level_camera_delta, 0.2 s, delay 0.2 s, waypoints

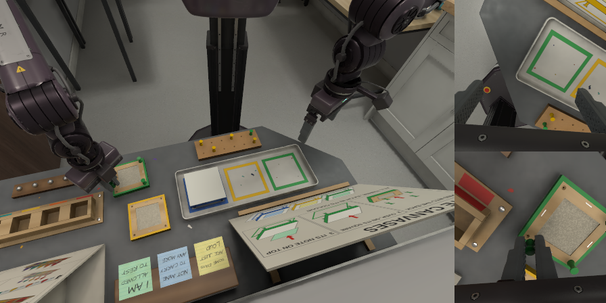R -297 563 271, 0 100 0, 49 0 87, 10. L 244 444 385, 0 100 0, -76 0 -65, 110. Base. Camera 1415, 2 83 56, 100 -2 0

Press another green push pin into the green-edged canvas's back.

R500514496500499500490 L501500500500500500500 B500500500
